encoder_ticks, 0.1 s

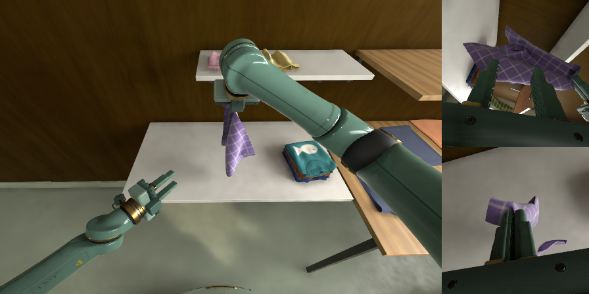R joints 72 12 -59 95 78 -126 -75, 568 -39 1136, 60 0 -80, 0 -100 0, 2. L joints -6 45 -32 118 -39 -8 -10, 418 157 961, 80 -57 -16, 19 -1 98, 39. Torso joints 408. Base. Head 0 48. Camera 122 0 1444, 67 0 -74, 0 -100 0
2869,2185,1373,3134,2934,615,1199,2,1980,2563,1688,3391,1603,1961,1938,39,408,0,0,2048,2049,2593

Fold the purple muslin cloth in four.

2881,2182,1375,3131,2959,594,1210,0,1968,2541,1705,3378,1580,1983,1927,39,408,0,0,2048,2049,2593
